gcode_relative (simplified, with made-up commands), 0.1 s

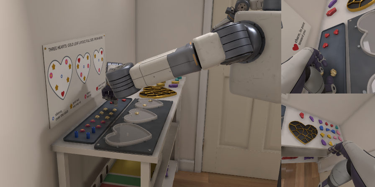R 472 -409 295, 0 0 -100, 100 0 0, 96, tips 15 -12 123, 21 106 124, 4 106 125, -13 107 122, -28 104 102. L 696 134 18, -1 0 -100, -88 48 1, 15, tips 17 -26 107, 17 -68 108, 6 -43 74, -10 -40 65, -22 -39 59. Base. Camera -324 968 456, 68 -68 -27, -70 -71 0

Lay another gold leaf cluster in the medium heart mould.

T2 G91 G1 X0.0 Y0.0 Z0.0 A0.0 B0.0 C0.0 S15.1
